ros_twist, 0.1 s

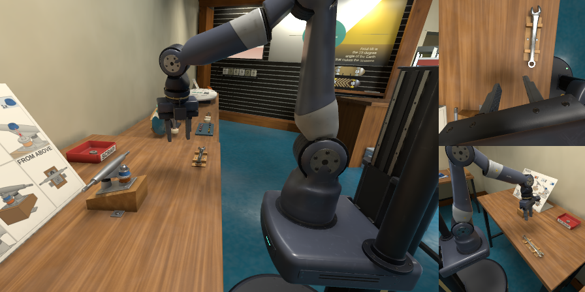R 443 -115 128, 1 -25 -97, -93 -35 8, 46. Base. Camera 319 515 323, -1 -95 -33, -100 -2 7

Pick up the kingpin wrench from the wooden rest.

twist: {linear: {x: -0.112, y: -0.205, z: -0.124}, angular: {x: -0.34, y: -0.21, z: -0.67}}
gripper: {position: 0.046}
cmd_vel: {linear: {x: 0.000, y: 0.000}, angular: {z: 0.00}}
